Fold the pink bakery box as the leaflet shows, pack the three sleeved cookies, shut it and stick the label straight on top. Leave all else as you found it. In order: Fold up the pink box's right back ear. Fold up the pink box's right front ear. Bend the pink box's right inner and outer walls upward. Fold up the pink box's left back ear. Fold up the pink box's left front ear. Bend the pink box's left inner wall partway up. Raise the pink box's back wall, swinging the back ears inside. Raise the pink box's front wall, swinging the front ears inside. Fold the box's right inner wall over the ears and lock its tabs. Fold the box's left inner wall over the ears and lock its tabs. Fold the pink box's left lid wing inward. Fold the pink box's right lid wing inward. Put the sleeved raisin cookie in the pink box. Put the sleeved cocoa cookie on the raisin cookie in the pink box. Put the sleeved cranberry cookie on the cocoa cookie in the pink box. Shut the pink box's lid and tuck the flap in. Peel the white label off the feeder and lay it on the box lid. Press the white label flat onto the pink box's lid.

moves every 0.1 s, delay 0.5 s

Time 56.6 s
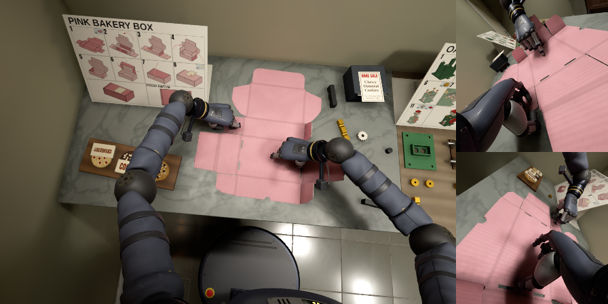C575 R550732307499600499404500530055t515499624i515594625m506543574r490540566l479539559e626679244 L499736337518598499402518504011t517472606i517434608m506457574r490460566l479461560e447664273

Ri500499500 L507490501499501493500
R502512500t497511501 L509485500499500493500t501495498
L511484499499500494500
L513485499t501494497
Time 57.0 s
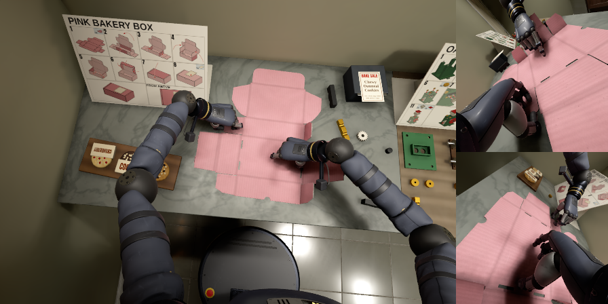C575 R550732307499600499404499530055t515499624i515594626m506543574r490540566l479539559e626679244 L501736337517598500402517503014t517474606i517434608m506457574r490460566l479461560e447663274

L508491500500501499500t502493497
L495499501500501501500t502493497
Ri501501500 L488512503499500502500t502493498
Rt499506501 L490524504499500502500t501498500
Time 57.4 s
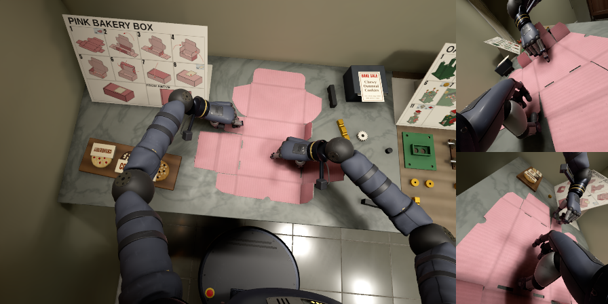C575 R550732307499600499404499530053t515500624i515592626m506543574r490540566l479539559e626679244 L502731337525597499403525503015t517475608i517434608m506457574r490460566l479461560e446663273

R501512500t499505501 L495525502500500502500t500502501
Rt499504501 Lt499504501
Rt499504500 L499504502
Ri499501499
